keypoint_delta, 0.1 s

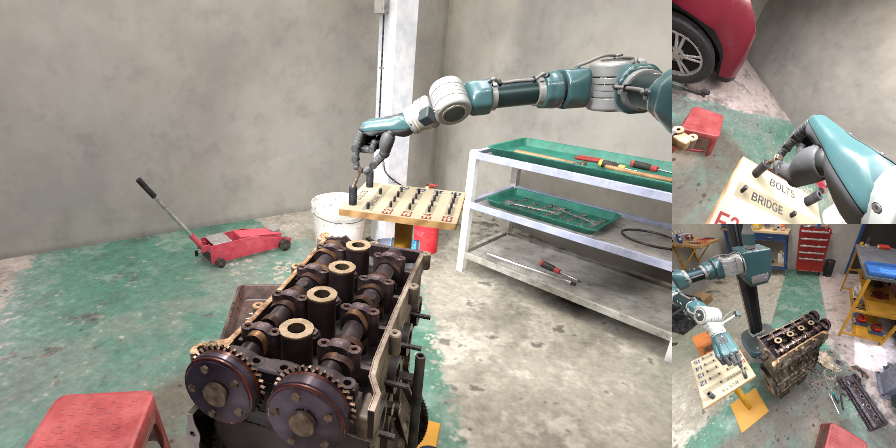R 59 259 980, -34 93 11, -88 -36 31, 1, tips 15 36 124, 16 58 125, 6 45 62, -10 43 56, -22 42 51. Base. Camera 1102, 0 37 93, 100 -1 0

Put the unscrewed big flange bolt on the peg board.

R481495506522506494529513491t502514495i502485494m500499501r500499500l500500500 B500500500
